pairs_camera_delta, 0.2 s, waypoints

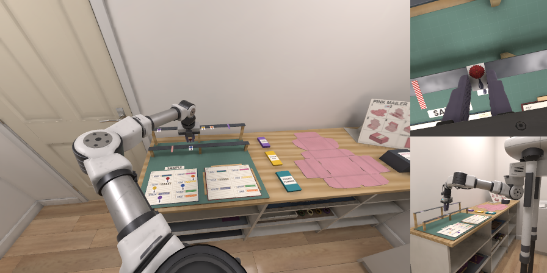R -84 19 781, -1 63 78, 100 -6 6, 22. Base. Camera 1477, 0 -78 -63

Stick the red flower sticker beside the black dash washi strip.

position x=+49 y=+43 z=-20 rotation rx=-0.3 ry=+0.2 rz=-0.2 grip=-1 | base forward=+0 left=+0 turn_left=+0.0
